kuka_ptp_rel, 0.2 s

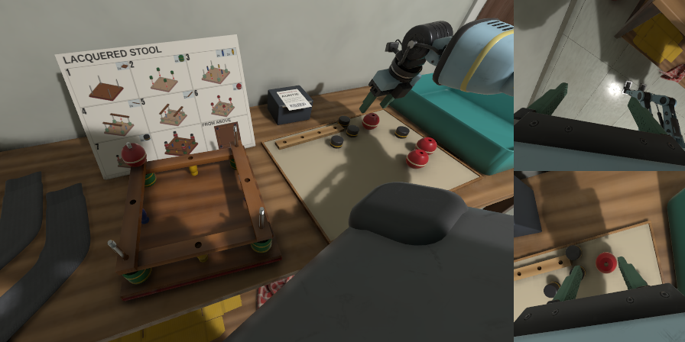R joints 116 90 -87 75 -91 70 4, 453 -714 90, 29 -10 -95, -33 -95 0, 65. L joints -16 72 69 118 89 -115 12, 303 547 156, 0 0 -100, 0 -100 0, 110. Torso joints 367. Base. Head -39 47. Camera 190 -50 468, 53 -43 -73, -63 -78 0

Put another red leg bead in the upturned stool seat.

R: PTP_REL {A1 -0.90, A2 -0.19, A3 -0.39, A4 -2.17, A5 1.26, A6 -1.20, A7 -1.97}
